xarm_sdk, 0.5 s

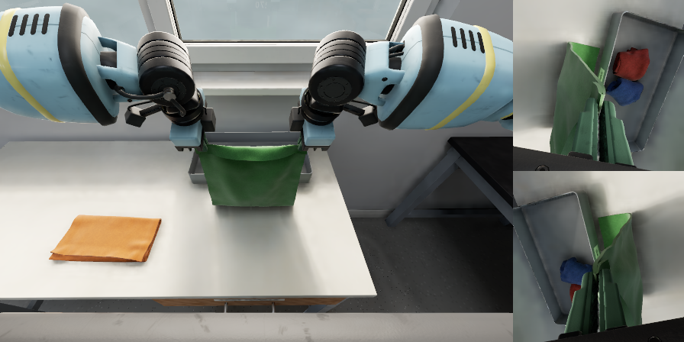R 519 -108 1069, 35 1 -94, -94 -1 -35, 4. L 520 126 1068, 35 1 -94, 94 1 35, 4. Base. Head 0 48. Camera 156 0 1380, 67 0 -74, 0 -100 0
right.set_servo_cartesian([519.4, -108.1, 1069.4, -159.4, 0.4, -89.1])
right.set_gripper_position(33)
left.set_servo_cartesian([519.9, 126.3, 1067.8, 159.5, -0.3, 90.7])
left.set_gripper_position(34)
base.move(0.0, 0.0, 0.0)
head.move(0.0, 48.0)

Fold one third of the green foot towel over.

right.set_servo_cartesian([460.3, -108.2, 1015.2, -164.5, 0.0, -89.3])
right.set_gripper_position(10)
left.set_servo_cartesian([460.2, 125.6, 1014.3, 164.7, -0.3, 90.6])
left.set_gripper_position(0)
head.move(0.0, 47.9)
